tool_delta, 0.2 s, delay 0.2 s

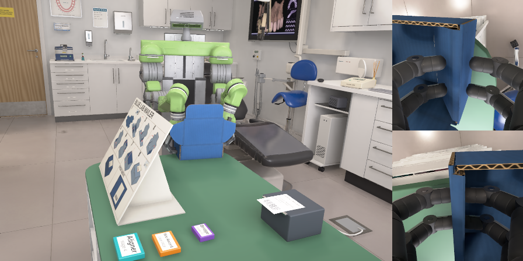R -66 460 1270, 1 100 -1, 97 0 26, 5, tips 19 -10 128, 18 11 127, -18 11 128, -18 -10 128. L 102 427 1314, -30 95 -9, 92 31 24, 24, tips 18 20 131, 18 -20 131, -18 -20 130, -18 19 130. Base. Camera 1216, 1 27 96, 100 -3 0

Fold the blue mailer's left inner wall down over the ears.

R502502512500501500495t500514490i500478484m500477482r500526481 L500510516468499499497t500500500i500502500m500502500r500500500 B500500500
